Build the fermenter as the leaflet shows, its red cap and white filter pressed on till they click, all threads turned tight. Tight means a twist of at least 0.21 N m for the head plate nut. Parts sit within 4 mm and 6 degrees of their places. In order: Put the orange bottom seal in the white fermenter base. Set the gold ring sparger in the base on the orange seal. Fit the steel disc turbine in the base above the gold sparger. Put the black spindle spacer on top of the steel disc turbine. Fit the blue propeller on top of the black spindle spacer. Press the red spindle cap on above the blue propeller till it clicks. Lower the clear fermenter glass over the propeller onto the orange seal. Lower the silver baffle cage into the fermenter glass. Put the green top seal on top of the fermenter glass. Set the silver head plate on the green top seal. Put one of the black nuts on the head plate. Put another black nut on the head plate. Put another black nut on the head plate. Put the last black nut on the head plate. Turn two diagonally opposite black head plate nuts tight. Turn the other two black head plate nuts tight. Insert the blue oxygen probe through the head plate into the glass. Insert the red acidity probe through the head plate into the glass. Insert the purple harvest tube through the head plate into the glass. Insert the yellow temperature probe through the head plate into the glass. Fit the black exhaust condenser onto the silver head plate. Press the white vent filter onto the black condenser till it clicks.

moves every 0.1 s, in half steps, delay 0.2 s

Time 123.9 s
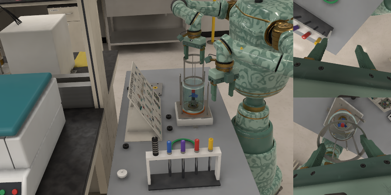C530 R555666615500600499432501573086e543614686 L570666522500600500592500538070e636626494

R500506500
R501508501
R501510501
hold
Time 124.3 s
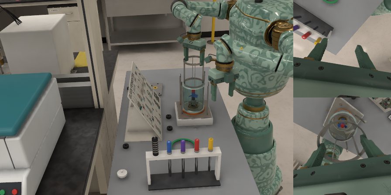C530 R555668615500600500431500573086e543615686 L570666522500600500592500538070e636626494

hold
hold
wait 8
R501520501
R501542501
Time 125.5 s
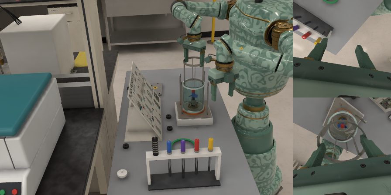C530 R555669615500600500431500573086e543615686 L570666522500600500592500538070e636626494

R500554500
R500560500
R503564500
R503564500
